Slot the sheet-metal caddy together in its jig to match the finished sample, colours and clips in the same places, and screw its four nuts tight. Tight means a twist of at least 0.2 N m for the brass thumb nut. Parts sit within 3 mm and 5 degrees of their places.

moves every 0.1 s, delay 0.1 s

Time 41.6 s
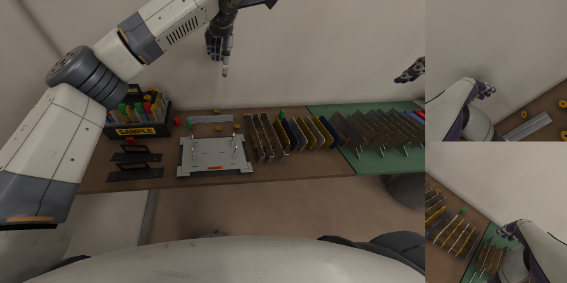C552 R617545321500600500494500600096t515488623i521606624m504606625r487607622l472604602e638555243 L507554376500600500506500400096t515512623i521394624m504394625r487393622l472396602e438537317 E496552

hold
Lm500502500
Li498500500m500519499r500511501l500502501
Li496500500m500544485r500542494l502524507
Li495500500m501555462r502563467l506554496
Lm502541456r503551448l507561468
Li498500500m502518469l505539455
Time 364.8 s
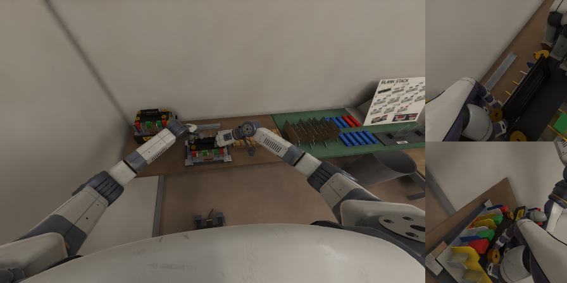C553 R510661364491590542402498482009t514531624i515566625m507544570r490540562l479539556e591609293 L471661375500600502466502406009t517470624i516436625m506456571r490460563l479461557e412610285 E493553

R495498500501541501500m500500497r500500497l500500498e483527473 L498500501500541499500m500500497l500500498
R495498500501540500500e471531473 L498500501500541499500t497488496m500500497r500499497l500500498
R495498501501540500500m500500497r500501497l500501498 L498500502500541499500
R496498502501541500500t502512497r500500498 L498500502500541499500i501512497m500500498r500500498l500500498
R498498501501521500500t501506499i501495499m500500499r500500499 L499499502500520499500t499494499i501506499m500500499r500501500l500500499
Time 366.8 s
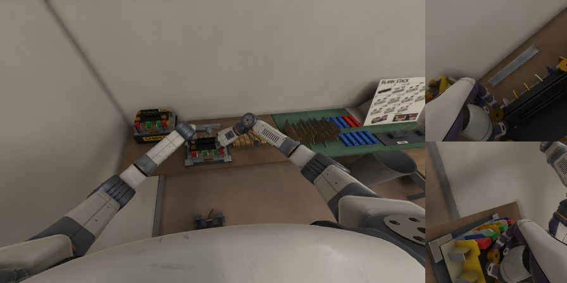C553 R510661364478590537412499452010t514530624i515567625m506544572r491540564l479539558e587606299 L471661375500600502499502400011t516472624i515435625m506456573r490460565l479461559e420614284 E493553

R496499498500544501500m500500497r499500497e507520470 L500500500499545500500m500500497r500500497l501499497
R496499499501542501500m500500497l500500498e495523473 L499500500499542499500m500500497r500500497l501499497
R495499499501541501500m500500497r500500497l500500498e483527474 L499499500500542499500m500500497
R496498500501538500500m500500497l500500498 L499499500500540499500t499488497m500500497r500500497l500500498
R497498501501524500500 L499499501500532499500
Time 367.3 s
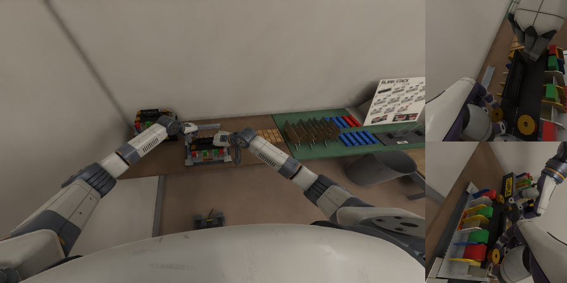C554 R509661364509590542404497526009t514530624i515566625m506544568r490540560l479540554e589617284 L470661375501600502429502430010t516471624i515436625m507456569r490460561l480460555e408604289 E493553

Rm500500497r500501497l500501498 L499499501500523499500m500500497r500499497l500500498
L500499500500513499500
R500498500500499500500t501508498i501493499m500500497l500501498 Lm500500497r500499498l500499498
Rt501505499i501496499m500501499r500501499l500501499
R499499500r500501500 Lm500499498r499499499
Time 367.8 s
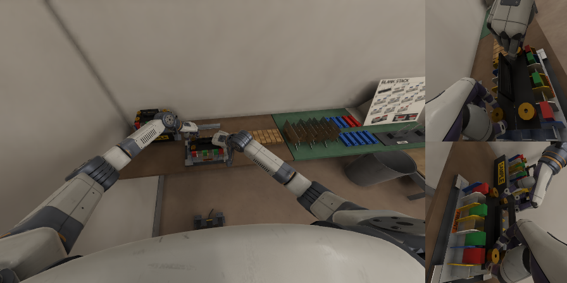C554 R509661364514590541408497539010t515530624i515567625m506544564r490541557l478541552e584622280 L470661374502600501412503452010t516471624i515436625m507456564r491459557l479460552e410600293 E493553

R499499500t500504499i500496499m500500501l500500501 L500499501500499500500t499491498i502510498
R499499500500501500500t500502500i500499500 L500499501500493500500t500497499i501503499m500500501r500499500e494497499
R499499500500499500500t500499500i500501501m500499500r500499500l500499500 L500499500500484500500t500501500i500499500r501501500
R500500499500485499500t500498499i500503500 L499500500500474500500t500503500i499496500e491508488
R502501499500469499500t500499499i500503500 L500500499500465500500
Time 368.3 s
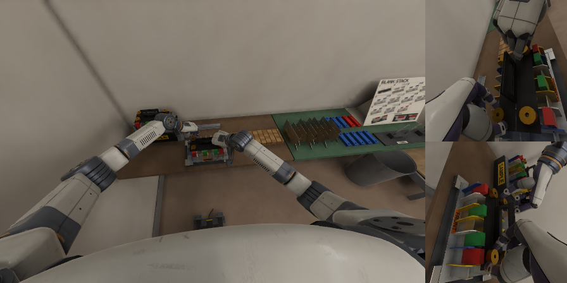C553 R509661364513590541407497536013t516527625i515567626m506544564r490541557l478541552e584621281 L470661375502600502421502439013t515473625i516435625m507456564r491459557l479459552e408600293 E493553

R505501500500462500500i500501500e525469527 L501501499500460500500i500498500
R506501501499460500500e513474526 L502501500500459500500
R505501502499458500500t500499500m500500501r500500501l501500501e499480525 L501500500500457500500
R504500502499454500500t500498501m500500505r500499503l501499503e486485527 L500499501500454500500t500501500m500501503r499500503l500501503
R503500502499451501500t499503501i500494500m500500510r500499509l501499508e474486531 L500500500500452500500t500494500i500504500m499501510r499501509l500502508
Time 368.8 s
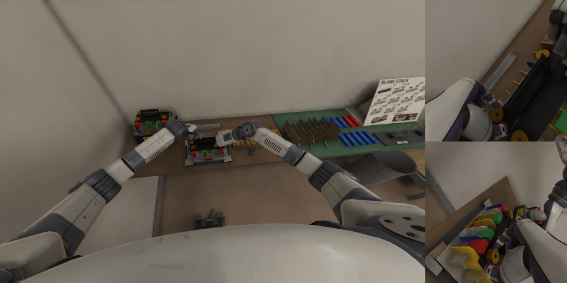C553 R510661364485590541405499468015t516526624i515569626m506544564r490541558l478540552e592609293 L470661375501600502482502402016t515475625i515432625m507456565r491459557l479459552e410608286 E493553

R503500502499451501500 L501501500500452501500
R502499502499466501500t499506500i500494500 L501501500500466501500i500504500
R500500500499502500500i500499499l500500501 L501501500500502501500t501496499m500499501
R498501497499533499500t500505498i501492498r500501500 L499501499499533501500t502491497i501507498m500499498r500499499l501499499
R497501496500546499500t501509497i502487496m500500497r500500498l500500498 L498500498500546501500t502486496i501511497m500500497r500500497l501499497
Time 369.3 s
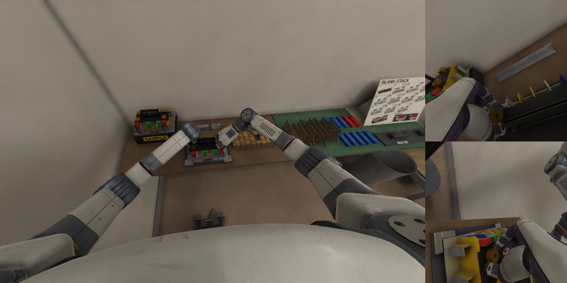C554 R510661364469590530426498432010t514530625i515567626m506544574r490540566l479539560e582604303 L471661375500600503522503402012t515473625i515435626m506457574r490460566l478461559e423614285 E493553

R496500497500547500500t502512496i502484495r500500497l501500497 L498500499500548500500t500487496m500500497
R497500499500545501500t503513496i502485496m500500497r500500497e513518470 L499500500499546500500t498488497i502513496m500500497r500500497l501500497
R497500499501543501500i502486496m500500497r500500497l501501497 L498500501499543500500m500500497r500500497
R497499499501541500500m500500497r500500497e489527472 L498500501500541499500m500500497l500500498
R497499500501540500500m500500497r500500497l500500498 L498500501500540499500m500500497r500500497l500500498e495478516
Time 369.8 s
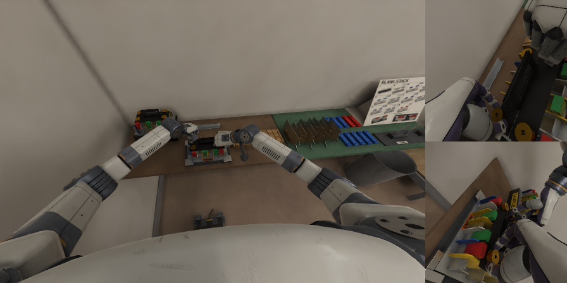C554 R509661364501590543400498506009t515530624i515565625m506544570r490540562l479540556e591612289 L471661374500600502445501417010t517470624i516436625m506456569r490460561l479461555e408606288 E493553

R496500501501540500500m500500497r500500497l500500498 L498500501500539499500
R497499502501541500500 L498500502500540500500m500500497r500499497l500499498
R498499501501533500500t501509498i501490498 L499500502500533499500t498491498i501508498m500500498
R500499500500504499500t500503499i500497499m500500501r500500501l500500501 L499500502500504499500t499498499i500503499m500500501r500500501l500500501
R502500499500474499500t500499500i500501500 L500500501500475500500t500501500i500499500e487510486
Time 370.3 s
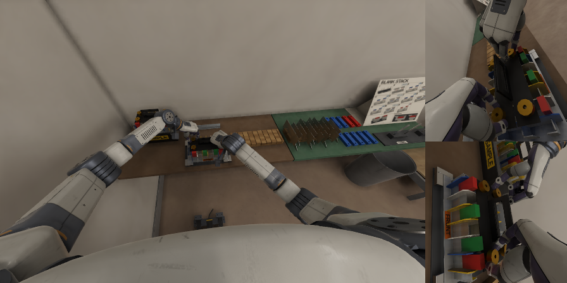C553 R509661364525590535422497563010t515529624i515565626m507544566r491540559l479540553e575627277 L471661375502600501407502464010t518471625i516435625m506456565r490459558l479460552e412598296 E493553

R504500499500461499500t500497500i500504500 L500500500500461500500t500503500i500497500e485517479
R504500499500459500500t499497500 L500500500500459499500
R504501500499459500500e528467528 L500500501501459500500i500499500
R505501501499459500500i500501500e514473526 L500500501501459500500
R505501502499457500500t500499500m500500502r500500502l500500502e500479525 L501500500501457500500t499502500m500500502r500500502l500500502
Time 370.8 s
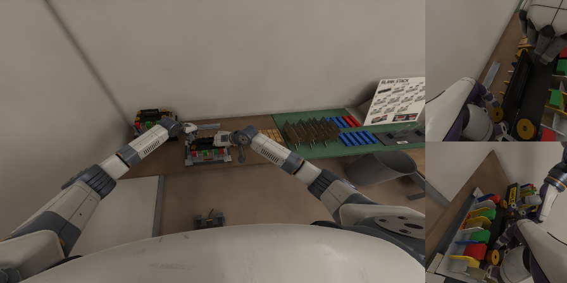C553 R509661364498590544400499499015t515526624i515569626m507544567r491540560l479540554e591613288 L470661375501600502451502413015t517474625i516432625m506456567r490460560l478460554e408604288 E493553

R504500503499455501500t500499500l501499503 L501500500500454500500t498502500i499499500m500500505l500501503
R503500502499452501500t500505500i500493499m500500507r499500506l500499505 L501500500500452500500t498495500i499504500m500500507r500500506l501501505
R502500503499451501500t500505500 L501500501500451501500i499504500
R500500503499462501500i500499500l500500502 L500501500500463501500i500504500
R499500501500497500500t500500499i500498500 L501501500500498501500t500499500i500505500
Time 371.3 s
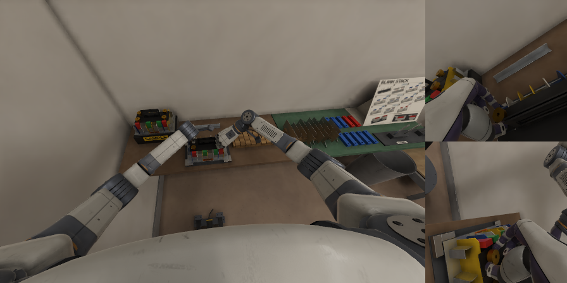C553 R510661365467590528432498427011t515528624i515566626m507544574r490540566l478539560e584605302 L470661375500600503530503405012t515472625i515434625m506457574r490460566l479461559e422614285 E493553

R498500497500530499500t500504499i501493499m500500499r500501499l501500499 L500501500499531501500t501495499i500504499
R498500495500545499500t501509498i502488497m500500497r500500497l501500497 L499500498500545501500t502489497i501507498m500500498r500500498l500499498
R497499497500548500500t501512497i502486496 L500500498500548500500t501484495i502511496m500500497r500500497l500500497
R496499498500546501500m500500497r500500497l501500497e514518470 L500500500499547500500t499486496l501500497
R496500499500543501500t503513496i502486496m500500497r500500497l501500497e502523470 L500500501499545499500t499489497i502514496m500500497r500500497l501500497
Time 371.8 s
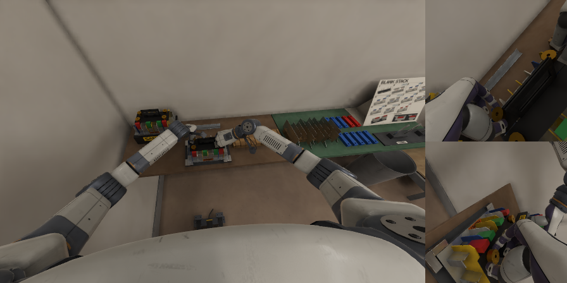C553 R510661364488590541403499475010t514529624i515565626m507544572r490540564l479539557e591608295 L471661375500600502474502404009t517470624i515435625m506456572r490460564l479461557e414611285 E493553

R496499499501541501500i502487496m500500497e490526472 L500499500500542499500m500500497r500500497
R496499500501541501500m500500497r500500497l500500498e478529473 L500499500500541499500m500500497l500500498e494477517
R496499500501541500500t502513497m500500497r500501497l500500498e465533473 L499500501500541499500m500500497r500500497l500500498
R497499501501541500500 L499500501500541499500
R498499501501534500500t501509498i501491498r500500499 L500499500500533499500t499491498i501509498
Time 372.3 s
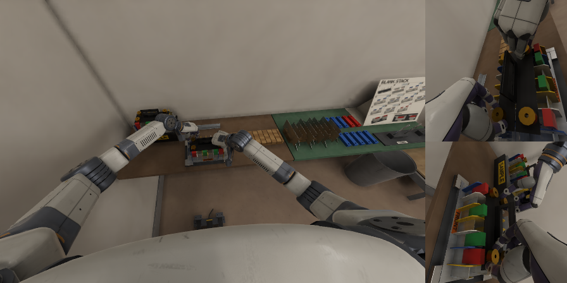C554 R509661364518590539411498546010t515530624i515565625m507544567r490540559l479539553e583621281 L470661375501600501415502447010t516470624i515436625m506456568r491460560l479461554e408600292 E493553

R500499500501505500500t500502499i500497499m500500501r500499501l500500501 L500499500500504499500t499498499i500503499m500500501r500500501l500500501
R501499499500474499500t500498500i500501500 L500500500500475500500t500501500i500499500e488510486
R503500498500460499500t500497500i500504500r500500501 L500500499500461500500t500503500i500496500e487518479
R504500499500459500500 L501500500500459500500t500504500
R505501500499460500500i500502500e528467528 L501500500500459500500
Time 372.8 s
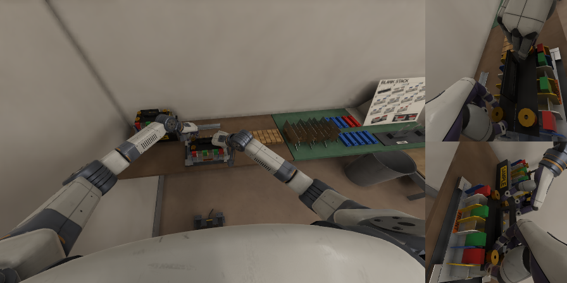C553 R509661364510590543404498528014t515527624i515568626m507544568r490539560l478539554e585620282 L470661375501600501428502431014t516473624i515432625m507456568r491460560l479461554e408602291 E493553

R505501502499459500500t500499500m500500502r500500502l501500502e514472527 L500500501500458500500
R504501502499457500500t500499500m500499504r500501504l500500502e500480526 L500500501501457500500m500500502r500500502l500500502e520523488
R504500503500454500500t500499500 L501499501501454500500m500501503l501501502
R503500502499452501500t500504500i500495500m499500505r500501504l500500504 L501500500500452500500t499495500i500505500m500500506r499500505l500500505
R502499503499451501500 L501500500500452501500i500505500
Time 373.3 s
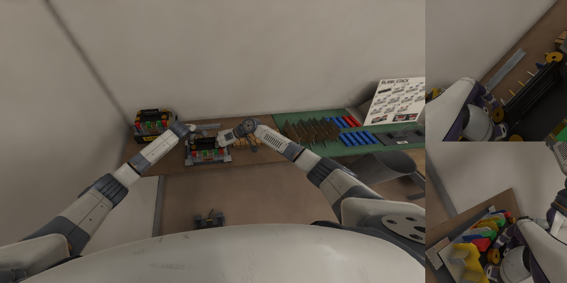C553 R510661364479590538412499453015t515526624i515569626m507543572r490540564l478539556e591607296 L470661375501600503497503400016t516475624i515431625m507457571r491460562l479461556e415612284 E493553

R500499502499462501500t500504500i500499499 L500502500500463501500i500505500
R499500500499497500500t500501500i500501499 L501501500500498501500t501497499i500503499e502499502
R497501498499530499500t500504499i500493499m500500499 L500501499499531501500t502493498i501507498m500500498r500499499l501500499e471492499
R497500496500546499500t501508498i501488498m500500497r500500497l500500498 L499500498499546501500t502487497i502511497m500500497r500500497l501500497
R496499496501548500500t501512496i502484496l501500497 L499500499500548500500t500487497i502511497m500500497
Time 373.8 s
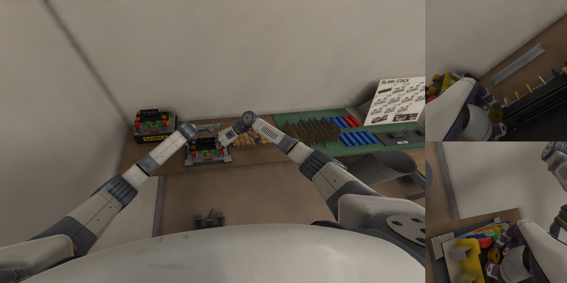C554 R510662364475590534417498444011t515529624i515567626m506544574r490541566l479539560e585605301 L471661375499600502507502400012t516472624i515435625m507456574r490460565l479461559e422615284 E493553

R496499498501545501500t501512497m500500497e514519469 L500500500500546499500t499488497i502513496m500500497r500500497l501500497
R496499500501543501500m500500497r500500497l501501497e500524471 L500500500499544499500m500500497r500500497l501500497
R496499500501541501500t502512497m500500497e489527473 L499500500499542500500m500500497
R496499501501541501500m500500497r500500497l500500498e478530473 L499500500500542500500m500500497r500499497l500500498
R497499501501541501500i501488497m500500497r500500497l500500498e465532473 L499500500500541499500m500500497r500499497l500500498
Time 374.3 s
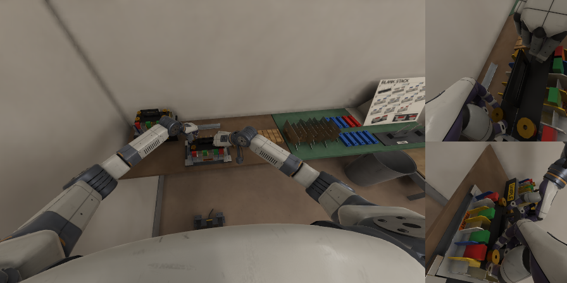C554 R509661364507590543402498519009t514530624i516565625m506544569r490541561l479540555e590615286 L471661375500600501434501425010t516471624i515435625m507456569r490460560l479461555e408605288 E493553

R497499502501542500500 L499500501500541499500
R498499502500532500500t502508498i501492498 L499499501500532499500t500493498i501508498
R501499501500502499500t500502499i500498499m500500501r500500501l500500501 L499500501500502499500t500498500i500502500m500500501r500500501l500500501
R503499499501472499500t499498500i500501500 L500500500500473500500t500502500i500499500e487511485
R504499498501459500500t499497500i500503500 L501500499500460500500t499504500i500497500e487519478
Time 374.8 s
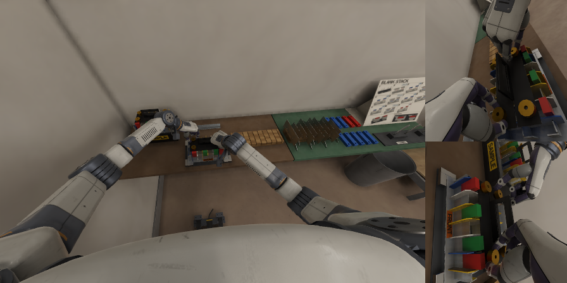C554 R509661364522590537416498554011t515529624i516566625m506544567r491540559l479540554e577626277 L470661375501600501411502454011t516471624i515434626m507456567r490460559l479461553e413600295 E493553

R504500499500457500500m500500501 L502500499500458499500
R504501500499457500500e526466530 L501500500500458499500t500502500
R505501502499458500500e512473527 L500500501500458500500t500501500i500499500m500500502r500500502l501500502
R504501502499457500500t501498500m500500502r500500502l500500502e498480526 L500500501500456500500r500500504l501501502
R504500502499455501500r500499503l500500503e485486527 L501500501501454501500m500500502l500500502
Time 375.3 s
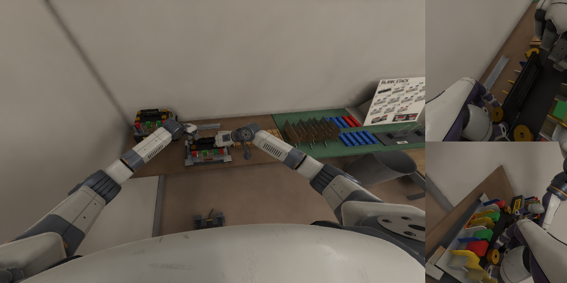C554 R510661364491590543402499482014t514526624i516568625m506544568r491540560l479540554e593610291 L471661375501600502467502406016t516475624i515431625m507456568r490460560l479461555e410609286 E493553

R502499501499461502500m500500502r500500502l500500502 L501499500501460501500m499500502l500500502
R500498500499479501500m500500502r500500502l500500502 L501499500500478501500m499500502r500500502l500500502
R499499500m500500502 Lm500500502r500500502
Rm500500502r500500502 L499501500m500500502r500500502l500500502
Ri499500500m500500502r499500502l500500501 L500500500500500500500m500500502r500500502
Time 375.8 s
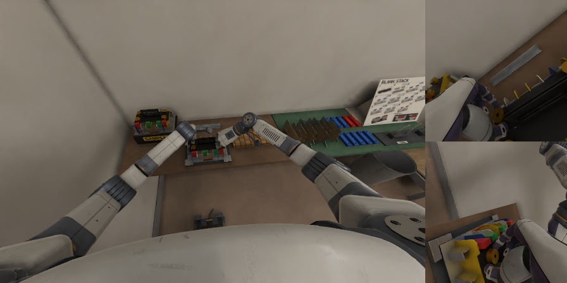C554 R510661364474590535418498443016t515525624i516569625m506544571r491540564l478540558e587605300 L470661375500600502511502401017t516475624i515431625m506456571r490460564l479461558e421615284 E493553

Rm500500502 L500500500m500500502
R501500500500490500500t500504500i500495500m500500502r500500502l501499502 L501500500500492500500t500496500i500505500m500500502
R502501502500471500500i500495500r500500501l501499501 L500501500500473500500
R501500502500474500500t500504500i500494500 L501501500500476500500t500496500i500505500
R499500501500506500500t500499500i500499500 L500501500500506500500t500498499i500502499
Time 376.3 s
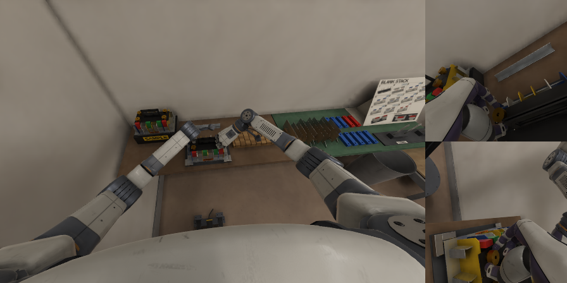C553 R510661365466590527434498425012t515527624i515566626m506543574r490540566l479539560e583604304 L471661375500600503533503406013t515473624i515433626m506456574r490460566l478461559e425616284 E493553

R498501498500535500500t500503499i501494498m500500499r500500499 L499501500499535501500t500494498i501507498m500500499r500500499l501500499
R498499497500546500500t501508498i502489497m500500497r500500497l500500498 L499500498500546501500t500488497i501510497m500500497r500500497l501500497
R497499498500548500500t501512497i502486496l501500497 L499500499500548500500t499487497i501511497
R496499500501545501500m500500497r500500497e512517471 L498500500500546499500i502512497m500500497r500500497
R496499501501543501500i501487496m500500497r500500497l501501497e499523471 L498500501500543499500t498491497i502513496m500500497r500500497l501499497
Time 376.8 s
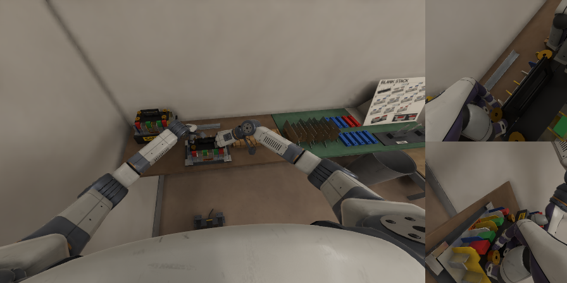C553 R510661364490591541402499478009t515530624i516565625m506543571r490540563l479539557e591608295 L471661375500600502470502405010t517470624i515435625m506456571r490460563l479461557e415612285 E493553

R496499501501542501500t501508498i501489497m500500497r500500497e487528472 L498500501500542499500m500500497
R497499502501542501500t500503500i500494499m500500497r500500497l500500498e475531473 L498500501500543500500m500500497r500500497
R497499503501542500500t500504499i500493498m500500497r500501497l500500498 L498500501500542500500t499489497i502511497m500500497r500500497l500500498
R498499503501543500500t500503499i500494498m500500497 L498499502500542499500
Rt500502499i500497499m500500499r500501500 Lt499495499i501506499m500500499r500500499
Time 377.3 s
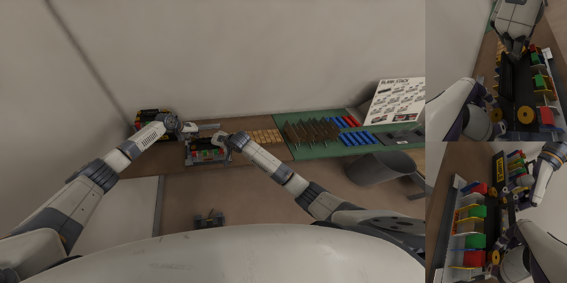C553 R508661364520591538414498551010t515529624i515565626m507544567r490540559l479540554e582622281 L471661374501600501413501451010t517470624i516435625m507456567r491460559l479460553e410602292 E493553

R502499501501492499500t500501500i501500500m500500502r500499502l500500501 L499500502500492499500t500501500i499500500m500500502r500500502l500500501
R504499500501467499500t500498500i500502500m500500502 L500500501500468500500t499502500i499498500m500500502r500500502
R505500499501459500500t499497500i500504500 L500500501500460500500t499502500
R505501500500459500500 L500500501500460500500
R504501501499459500500i500502500m500500501l501500501e524466529 L500500500500459500500
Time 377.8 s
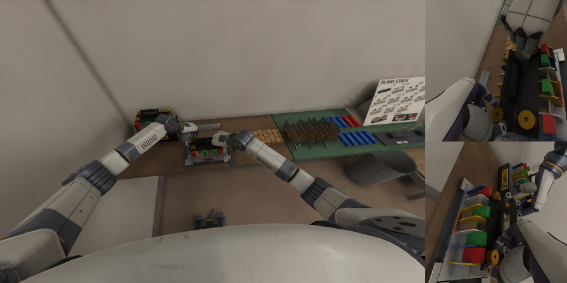C553 R509661364509590543403498524014t516526624i516568625m507544568r490539561l479540554e586619283 L470661375501600501431502428014t517473624i515433625m507456568r491460560l479460554e408602291 E493553

R505500502499458500500m500500504r500500502l500500502e510474526 L500500500501458500500
R505500501500456500500m500500505l500500503 L501499500501456500500t500501500m500500501r500500501l501500501
R504500501500453501500m500500502r500500502 L501500500500454500500
R503500502499451501500t500504501i500495500m499500503r500501504l500499503 L501500500500452500500t499499500i500502500m500500506r499500505l500501505
R502500504499450501500 L501501500500451501500t499494499i501507499m500500504r499500503l500500504
